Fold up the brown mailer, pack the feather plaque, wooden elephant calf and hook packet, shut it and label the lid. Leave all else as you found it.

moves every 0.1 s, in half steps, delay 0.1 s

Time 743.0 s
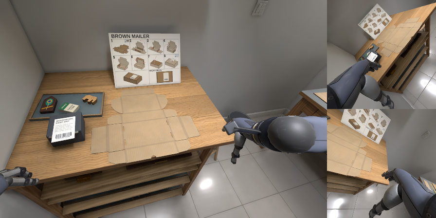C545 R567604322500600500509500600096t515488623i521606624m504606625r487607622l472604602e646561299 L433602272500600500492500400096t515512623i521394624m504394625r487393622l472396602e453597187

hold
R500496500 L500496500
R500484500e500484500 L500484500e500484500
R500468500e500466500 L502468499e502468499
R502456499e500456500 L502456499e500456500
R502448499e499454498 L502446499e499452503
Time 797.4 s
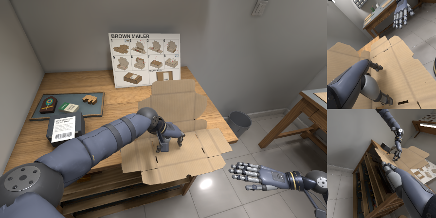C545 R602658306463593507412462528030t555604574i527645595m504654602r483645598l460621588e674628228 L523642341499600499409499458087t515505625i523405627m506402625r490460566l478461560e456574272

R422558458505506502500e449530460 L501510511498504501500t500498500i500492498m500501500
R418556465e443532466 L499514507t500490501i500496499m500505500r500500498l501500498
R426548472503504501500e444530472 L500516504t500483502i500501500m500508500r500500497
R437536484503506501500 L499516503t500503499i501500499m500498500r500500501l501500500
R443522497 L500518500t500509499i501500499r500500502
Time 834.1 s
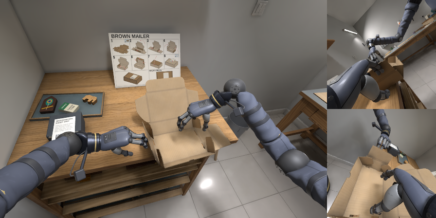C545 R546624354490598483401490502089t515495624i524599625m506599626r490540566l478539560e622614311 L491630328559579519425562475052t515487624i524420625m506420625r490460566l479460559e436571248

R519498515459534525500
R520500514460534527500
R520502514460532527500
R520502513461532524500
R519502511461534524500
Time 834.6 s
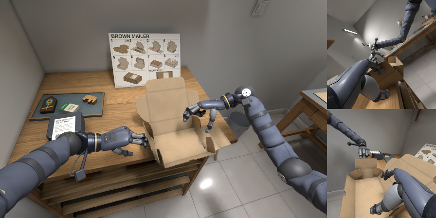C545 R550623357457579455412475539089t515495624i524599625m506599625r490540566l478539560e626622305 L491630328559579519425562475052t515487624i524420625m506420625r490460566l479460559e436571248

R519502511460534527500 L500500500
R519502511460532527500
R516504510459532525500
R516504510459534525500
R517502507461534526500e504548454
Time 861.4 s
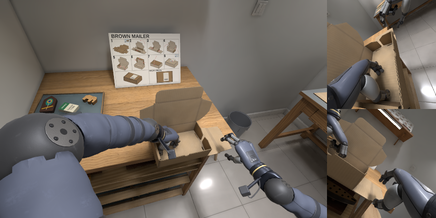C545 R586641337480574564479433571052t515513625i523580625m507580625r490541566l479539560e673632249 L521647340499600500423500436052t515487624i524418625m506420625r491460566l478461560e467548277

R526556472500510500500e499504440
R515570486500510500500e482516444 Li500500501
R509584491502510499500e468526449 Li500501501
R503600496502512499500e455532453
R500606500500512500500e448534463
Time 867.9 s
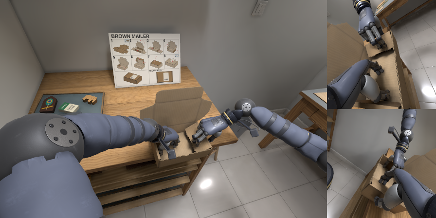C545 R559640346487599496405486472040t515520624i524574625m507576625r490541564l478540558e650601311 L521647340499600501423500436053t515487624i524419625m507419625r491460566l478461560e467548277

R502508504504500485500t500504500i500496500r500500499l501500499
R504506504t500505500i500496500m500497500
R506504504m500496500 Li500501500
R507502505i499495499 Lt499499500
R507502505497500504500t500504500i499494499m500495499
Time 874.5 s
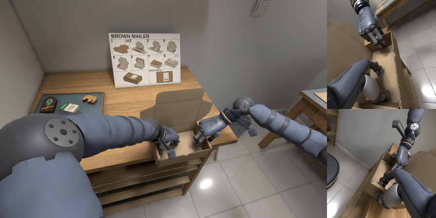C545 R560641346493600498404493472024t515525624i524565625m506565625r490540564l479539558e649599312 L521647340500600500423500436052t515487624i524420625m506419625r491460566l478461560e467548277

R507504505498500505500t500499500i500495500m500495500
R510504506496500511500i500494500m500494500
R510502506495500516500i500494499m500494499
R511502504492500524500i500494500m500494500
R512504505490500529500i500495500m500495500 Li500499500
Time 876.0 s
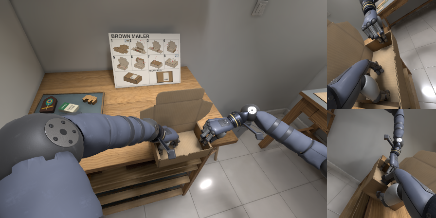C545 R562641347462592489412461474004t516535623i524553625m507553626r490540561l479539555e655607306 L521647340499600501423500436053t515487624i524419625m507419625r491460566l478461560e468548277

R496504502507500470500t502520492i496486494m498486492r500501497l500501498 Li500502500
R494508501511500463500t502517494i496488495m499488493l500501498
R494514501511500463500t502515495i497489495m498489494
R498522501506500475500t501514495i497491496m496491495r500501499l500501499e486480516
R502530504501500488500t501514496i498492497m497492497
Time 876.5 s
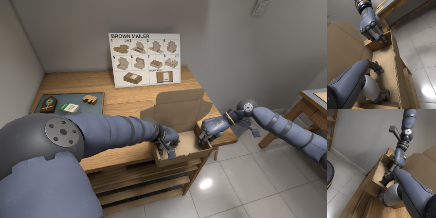C545 R561641347487599497405487472004t516532623i524551625m508551624r490541557l479540552e651600311 L521647340499600501423500436052t515487624i524419625m507419625r491460566l478461560e468548277

R504538504t501513496i498494498m498494498r500501499l500501499
R504544504m499493497r499501499 Lm500499501
R504544503t500511497i498492497m499492496
R504550503
R504552503t500511497i499493497m500493497 Lm500500501
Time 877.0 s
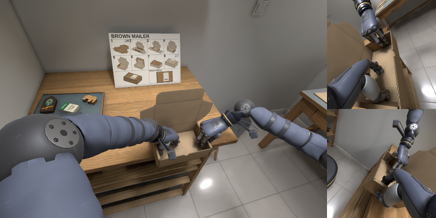C545 R561644347488599498405488472004t516532623i523551625m506551624r489543555l478542550e650601311 L521647340499600501423500436052t515486624i524420625m506418625r491460566l478461560e468548277

R506548504r500500501
R506536504 Lm501501501
R506524504i498495498
R506512504 Lm501502501
R505502502
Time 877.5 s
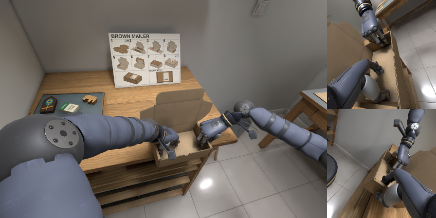C545 R561644347489599498405489471005t516531623i524551625m506551625r490544555l478542550e651601311 L521647340499600501423500436052t515486624i524421625m506419625r491460566l478461560e468548277

R504500503 Li500500501
hold
Li500499501
Li500498500
hold
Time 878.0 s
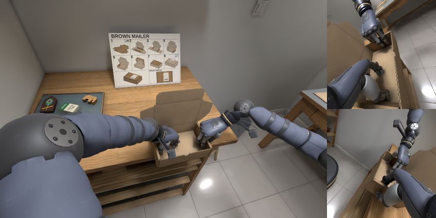C545 R561644347489599497405489472005t516532623i524552625m506552625r490543555l478542550e650601311 L521647340500600500423500436051t515486624i524421626m506420625r491460566l478461560e467548277

L498506496i499498500
L496490497i499497500
R500502513 L495488507i500499500
R494502523 L493490521
R488502535 L488498535t500501500m500500499
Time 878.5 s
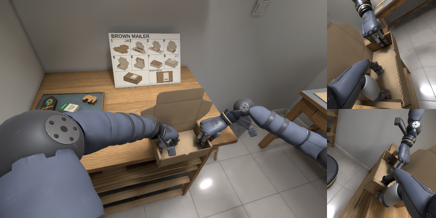C545 R561644349490599497405489472005t516531623i523551625m506551625r490543555l478542550e650601311 L521646341498600499423498437051t515486624i524419626m507420626r491460566l478461560e468547277

R485502546 L483500546
R483502551 L483502551
R484502553 L485502550
R485502543 L487500542e504532509
R489502532 L487500533e497532504
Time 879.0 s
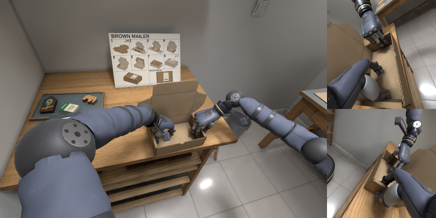C545 R557644362490599497405489472005t516531623i523551625m506551625r490543555l478542550e636599316 L516645355498600498423497437052t515487624i524419626m507420625r491460566l478461560e470556280

R494502519 L492500520500498500500e497524504
R497502508
hold
hold
R500502500500500500500
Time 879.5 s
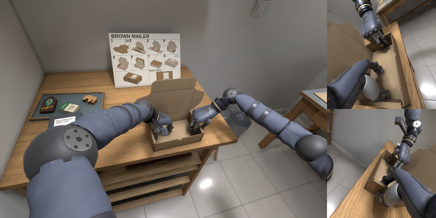C545 R556644365490599497405490471005t516531623i523551625m506551625r490543555l478542550e634599317 L515645357498600498423497436052t515487624i524419626m507420625r491460566l478461560e469559281

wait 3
Rt501511497m499493496
hold
hold
Rt501507499i499497499m500496498
Rt500501500i500499500m500499500
Rt500499500i500501500m500501500
Rt500498500i500503500m500503500
Rt500497500i500504500m500504500
Rt500494500i500509500m500509500r500499502l500499501
Rt500486500i500517500m500519500l501497503
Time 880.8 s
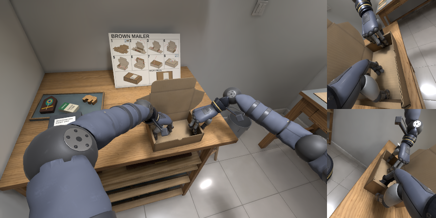C545 R556644365490599497405489472015t515527624i524556625m506557625r490543556l478541551e634599317 L515645357498600498423497436052t515486624i524419626m507420625r491460566l478461560e469559281

Ri500518500m500518500r500498508l500499504
R500502500t500494500i500513500l501499503
Rt500501500m500505500r500498511l501500506
Rr500499510
hold
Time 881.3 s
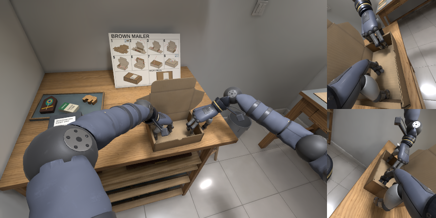C545 R556643365489599498405489472042t516518624i524575625m506575625r490540563l479539557e634599317 L515645357498600498423497436052t515487624i524419626m507420625r491460566l478461560e469559281

Rr500501508
Rr500502507l500500501
Rr500502506
hold
R497502499
R497476499e501482506
R497450499r500501503e503470510
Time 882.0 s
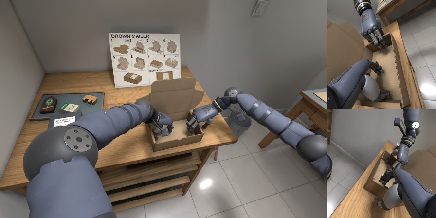C545 R556642365489599498405489472041t516519624i524575625m506575625r490540568l479539560e634598317 L515645357498600498423497436052t515487624i524419626m507420625r491460566l478461560e469559281

R501436502497504499500r500500497
R507438505491512500500r500500495
R516444514483526502500r500500498
R522450522477538503500r500500498 L508498503506504504500
R527452527473544504500 L529494513520512508500
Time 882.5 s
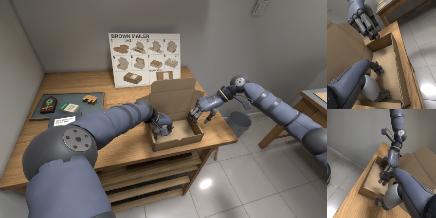C545 R557627366489599492402488483041t516519624i524575625m506575625r490541568l479539560e636591319 L515645357498600498423497436052t515487624i524419626m507420625r491460566l478461560e469559281

R528452526471548505500 L548492521531518514500
R530452525470548503500 L555492522534518515500e527486509
R528452526471548505500e527478496 L550492520533518513500e524494508
R522452527471548505500e527478496 L540498518528516511500e525494510
R516452528471548510500e522482496 L529506514522512509500e527494509
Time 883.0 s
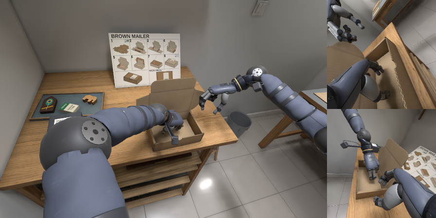C545 R565612374475592471408486535041t516519624i524575625m506575625r490541567l479539560e645586318 L527643364488595527414503450052t515487624i524419626m507420625r491460566l478461560e477555284

R511450530473546513500 L522516509516508505500
R503450532473546518500 L516520505511506504500
R489450532476546523500 L508526503
R478450533479544526500 L501524502
R471452537480544528500 L496520497
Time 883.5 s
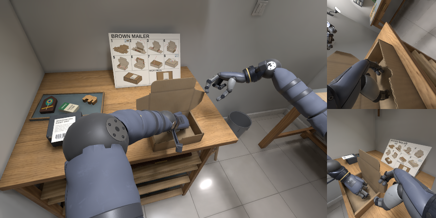C545 R564597382446577466434487574041t516519624i524575625m506575625r490541567l479539560e648584317 L532647367486591539411505455052t514487624i523420625m507420625r491460566l478461560e481557286

R466454539482544531500
R463456538483542533500 L496518500i501500500
R469462533485536528500 Lt502500501
R482480518492520515500e503492501
Lt503500500
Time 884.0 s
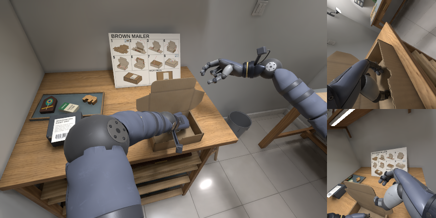C545 R555585391420556480468488594041t516519624i524575625m506575625r490541567l479539560e648584317 L532647367486591539411506455052t514487624i523420625m507420625r491460566l478461560e481557286

Lt503500500
Li502501500
hold
Lt503500501
R498506505 Lt503500501
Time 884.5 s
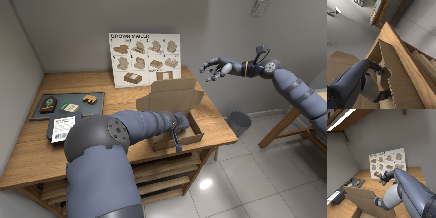C545 R555584391418554481470488595041t516519624i524575625m506575625r490541567l479539560e649583317 L532647367486591539411505455052t514487624i524419625m507420625r491460566l478461560e481557286

hold
Lt504500500i501501501
hold
hold
R481510498t499504500i500495500m500495500
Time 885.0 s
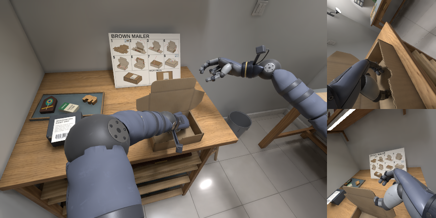C545 R555584392418554481470488595041t516519624i524575625m506575625r490541567l479539560e649583317 L532647367486591539411506455052t515487624i524420626m507420625r491460566l478461560e481557286

R462518492 Li501500500
R454522489t500504500i500495500m500495500
R454522489t500504500i500495500m500495500
R456520488i500495500m500495500
R459518489t500503500i500495500m500495500
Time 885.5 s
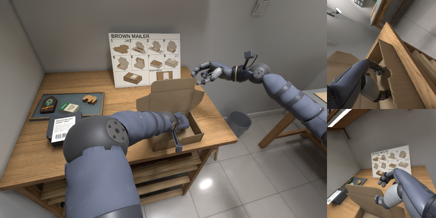C545 R543589388418554481470488595027t515525624i524567625m506567625r490541567l479539560e644585318 L532647367486591539411506455052t515487624i524420625m507420625r491460566l478461560e481557286

R476514496t500504500i500495500m500495500
Ri500495500m500495500
R500502504t500504500i500495500m500495500
Rt500504500i500495500m500495500
Rt500504500i500495500m500495500 Lt504500501
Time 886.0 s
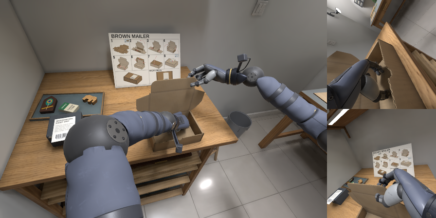C545 R540591387418554481470488595016t515529624i524560625m506560625r490541567l479539560e643586318 L532647367486591539411506455052t515487624i524420625m507420625r491460566l478461560e481557286

Rt500504500i500495500m500495500
R499502503t500504500i500494500m500495500
Rt500504500i500494500m500495500
Rt500504500m500496500
R499504503503500501500t500504500m500497500
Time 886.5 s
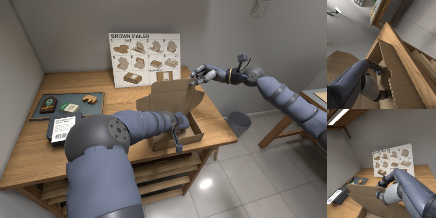C545 R540590387418554481470488595003t515535624i524552626m506553626r490541567l479539560e643586318 L532647367486591539411505455052t515486625i524420625m507420625r491460566l478461560e481557286

R500506500523500506500t500507498i499494498m500497498r500500499e516514492 Lt505501500i500501500
R500510496545500514500t502521491i496487494m499490494r500500497l500500498
R499516498553498516500t504534482i494480490m498485490l501500497
R496522506553498516500t504537479i493477488m498484490r500500497
R493530512550500515500t503536480i493475488r500500497l501501497 Li501500500
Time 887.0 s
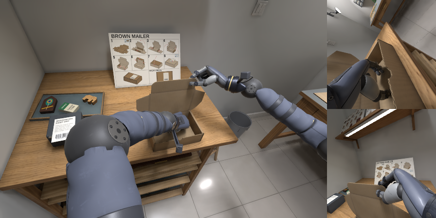C545 R540591387412547500473450582000t518539623i524553626m506548623r490541564l479539557e646598314 L532647367486591539411505455052t514487625i523420625m507420625r491460566l478461560e481557286

R493538517549500514500i492474487r500500497
R492548520549500514500t500534481i492472486m498486491r500500497l500500498
R491558522547502515500r500500497l500500498
R490568525549502514500t501534480i492474488m498484490l500500498
R491576527551500513500m498482489r500501497l500501498 Lt506501500
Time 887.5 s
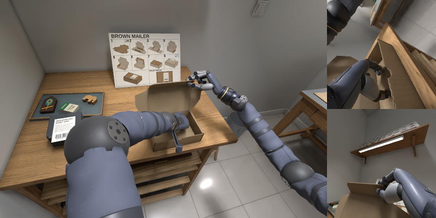C545 R539597391406528519484415550000t518541623i524553627m506551625r490540559l479540554e621624304 L532647367486591539411505455051t514486624i524419625m507420625r491460566l478461560e481557286

R491568522542500513500
R495544512t504534480i493478489m498478486r500501498l500501498 Lt506502500
R498524505503500501500
R497518504499500498500t506535479i494480490r499501499l500501499 Li500501501
hold
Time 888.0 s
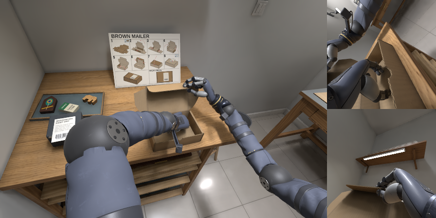C545 R538603394405517524491406532000t516540623i525550626m506553625r490542557l478541551e609625303 L532647367486591539411505455052t515487624i524419625m507420625r491460566l478461560e481557286

hold
Rt503521490i497489495m499487493 Li501501500
Rt500502500i500499500m500498500
Rt500499500i501501500m500501500r501500500
Rt500497500i500502500m500502500
Rt500496499i500502499m500502499
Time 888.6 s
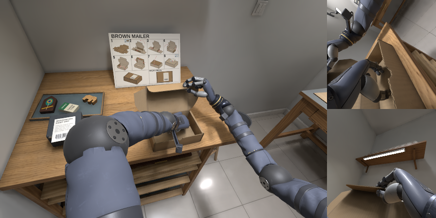C545 R538603394405518524491406532000t516539624i525553627m506556626r490542557l478542551e609625303 L532647367486591539411506456052t515487624i524420626m507420625r491460566l478461560e481557286

Rt500493500i500509499m500505499r500499502l500499501
Rt499485501i500519498m499515499l501497503 Li501500500
Rt499478501i499528495m499522498r499499506l500499503
Ri497529494m499525498r499499504l500499505 Lt505500501
Ri497521495m500513499l500499505
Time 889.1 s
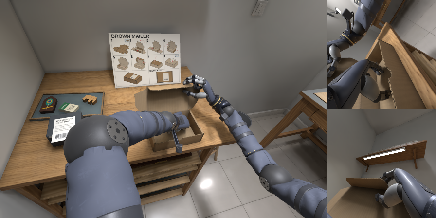C545 R538604394405518524490406532033t515524624i525572625m506571625r490541559l479540553e610625303 L532647367486591539411505455052t515487624i524420625m507420625r491460566l478461560e481557286

Rt500496500i499502501m501502501r500500502l500500504
Ri501492504m501496501r500500502l500500503
R500496500492500497500i501490504m500496501r500500502l501500504
R502482495479500493500i501492502r500500502
R504472489469498491500r500500502l501500503e563502500
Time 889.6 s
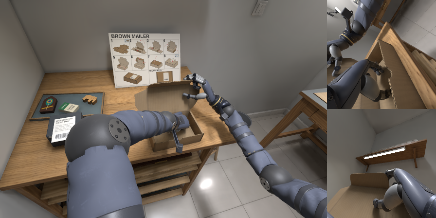C545 R538604394405520524489407535055t515513624i524583625m506581625r490540564l479539559e611626303 L532647367486591539411505455052t515487625i524420625m507420625r491460566l478461560e481557286

R504470489466498490500i500499500l500499500e576488509
R503476492466500490500l500500499e578472517 Lt504501500
R501478493464500491500l500500498e578456522
R514480497466500490500e578448522 Li500501500
R544484503473500491500e574452515
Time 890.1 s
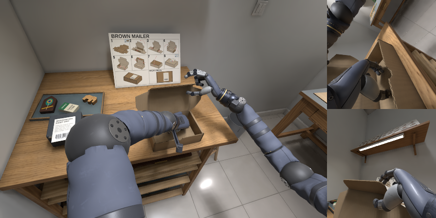C545 R539597390408535514480423561052t515513624i524580625m506580625r490540566l479539560e630620306 L532647367486591539411505455052t515487624i524420625m507420625r491460566l478461560e481557286

R563488509477500494500e570456506
R566492512479500495500e559460502
R559498511479498495500e547466501
R548512512479496493500
R546536515471490487500
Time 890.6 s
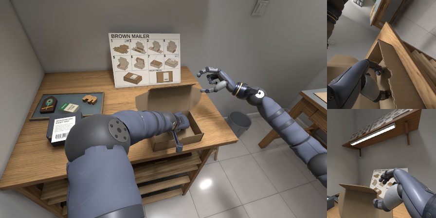C545 R554594391410544506476440576052t515513624i524580625m506580625r490540566l479539560e648609308 L532647367486591539411505455052t515487624i524420625m507420625r491460566l478461560e481557286

R554564520461484479500
R554580520455480477500
R544580516458482478500
R527586509461482479500
R511596504462482477500
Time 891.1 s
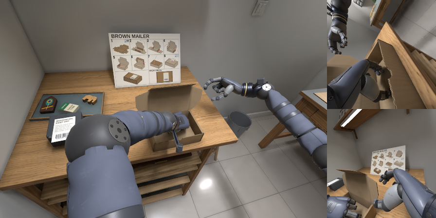C545 R568611394420555476457475587052t515513624i524580625m506580625r490540566l479539560e647601312 L532647367486591539411505455052t515487624i524420625m507420625r491460566l478461560e481557286

R500586500468486480500 Li501500500
R500546500484492490500
Lt504500500
hold
hold
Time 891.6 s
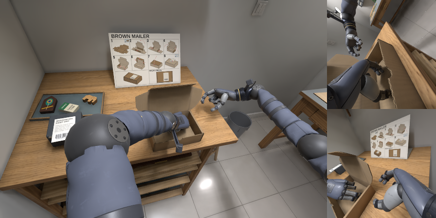C545 R571627392431557455446500584052t515513624i524580625m506580625r490540566l479539560e635598318 L532647367486591539411505455052t515487624i524419625m507420625r491460566l478461560e481557286

R497502504
R495502503
R475504503 Lt503500501i500501501
R452506502
R457504494e498502496
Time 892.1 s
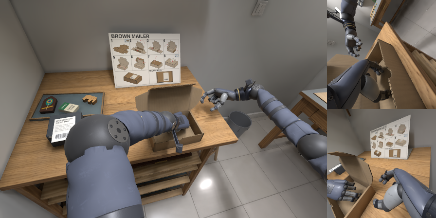C545 R567627392431557456446500584052t515513624i524580625m506580625r490540566l479539560e632598318 L532647367486591539411505455052t515487624i524420625m507420625r491460566l478461560e481557286

R478500486
R498498474500502500500
R507500461
R509504455 Li501500500
R505508455
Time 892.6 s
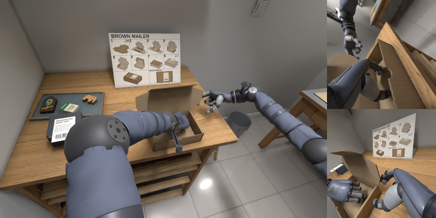C545 R563626386431558457447500585053t515513624i524581625m506580625r490540566l479539560e641601314 L532647367486591539411505455052t515487625i523420626m507420625r491460566l478461560e481557286

R494512456
R484512459
R472506467i500496500 Li501500500
R462500477i500495500
R455492491i500494500
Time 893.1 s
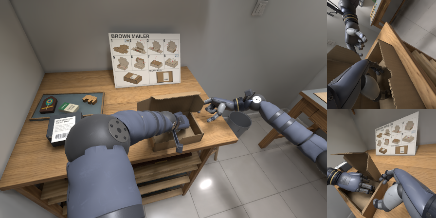C545 R562627375430558457447499585054t515513624i523584625m506580625r490540566l479539560e651605309 L532647367486591539411505455052t515487625i523420626m507420625r491460566l478461560e481557286

R459488502
R487494504 Lt504500500i501499500
R521506503
R548510512i501502500
R554510524e514492497
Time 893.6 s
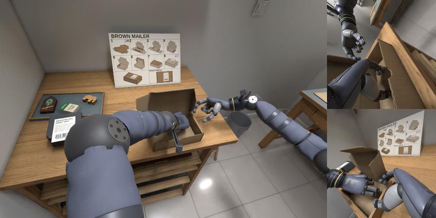C545 R558626373431558457447500585051t515513624i523577625m506580625r490540566l479539560e650605309 L532647367486591539411505455052t515486624i524419625m507420625r491460566l478461560e481557286

R535506521i501502500 Li501500500
Ri500502500
Lt503500500
R499502503
R502502499501498497500 L496514497
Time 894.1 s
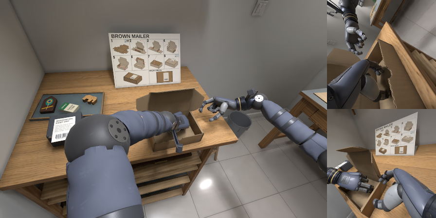C545 R565627376431557456447500585052t515513624i524580625m506580625r490540566l479539560e652604309 L532647367486591539411505455052t515486624i524419625m507420625r491460566l478461560e481557286

R512498474514486488500 L497470495
R522494445531474480500 L499420489i501501500
R521490434536472478500 L496404488499498498500t499500500i500501500
R510488439534474479500 L489428483496496496500t498500500i499500500
R490492456533476481500 L474456484490492489500t497500500i499500500
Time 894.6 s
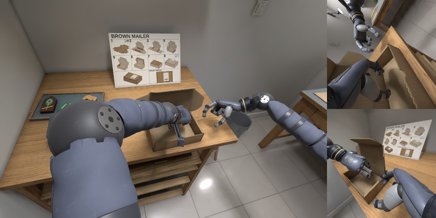C545 R570626365448575460432491573052t515513624i524580625m506580625r490540566l479539560e661600305 L531632364486592537411505454052t517487624i525420625m507420625r491460566l478461560e478544281

R472498471531476482500 L456474484485488483500
R451502477535476481500 L432482475476480474500t499500500
R434498479541474480500 L413486465467472465500
R425498479546472480500 L404486458464468462500e406542444
R420502483548472479500 L402490459464468462500e416544443
